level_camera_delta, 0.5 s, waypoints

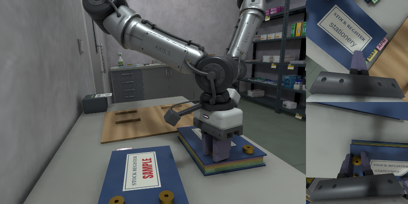R 125 221 381, 0 100 0, -40 0 92, 22. L 175 217 561, -45 81 -38, -65 0 76, 0. Base. Camera 1119, -2 25 97, 100 7 0

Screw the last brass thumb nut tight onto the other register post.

R501500500500623499496 L500505501500500500501 B500500500
